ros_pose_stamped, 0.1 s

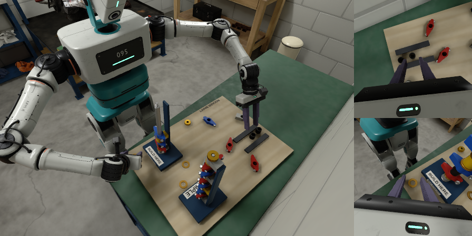R 356 -145 40, -47 47 -75, 71 71 0, 51. L 607 351 78, 40 -9 -91, -21 -98 1, 42. Base. Camera 832 -311 835, -49 43 -76, 66 76 1
right_pose: {position: {x: 0.3557, y: -0.1448, z: 0.0403}, orientation: {x: -0.358, y: -0.863, z: -0.137, w: 0.328}}
right_gripper: {position: 0.0509}
left_pose: {position: {x: 0.6069, y: 0.3514, z: 0.0775}, orientation: {x: 0.972, y: -0.102, z: 0.209, w: 0.026}}
left_gripper: {position: 0.0424}
base: {forward: 0.0000, left: 0.0000, turn_left: 0.000}

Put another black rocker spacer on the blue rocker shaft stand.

right_pose: {position: {x: 0.3558, y: -0.1449, z: 0.0403}, orientation: {x: -0.358, y: -0.863, z: -0.137, w: 0.328}}
right_gripper: {position: 0.0515}
left_pose: {position: {x: 0.6259, y: 0.3854, z: 0.0667}, orientation: {x: 0.980, y: -0.030, z: 0.196, w: 0.008}}
base: {forward: -0.0002, left: 0.0000, turn_left: 0.000}
